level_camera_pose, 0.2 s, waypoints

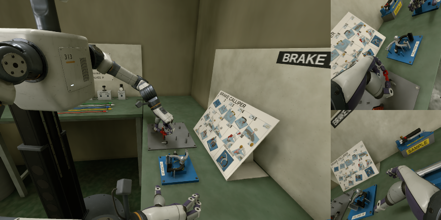R 41 390 308, 25 36 90, 96 0 -27, 96, tips 15 -12 123, 21 106 124, 4 106 125, -13 107 122, -28 104 102. L 1 396 655, -1 100 0, -87 0 49, 20, tips 17 -22 107, 17 -71 108, 6 -45 63, -10 -42 56, -22 -42 51. Base. Camera 474, 1 37 93, 100 -2 0
R510597327525536590596500473096t500500500i500500500m500500500r500500500l500500500 L500599414499600500413500549020t500500500i500500500m500500500r500500500l500500500 B500500500

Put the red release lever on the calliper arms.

L506596397500600500402500519005t500496499i501505498l501501501
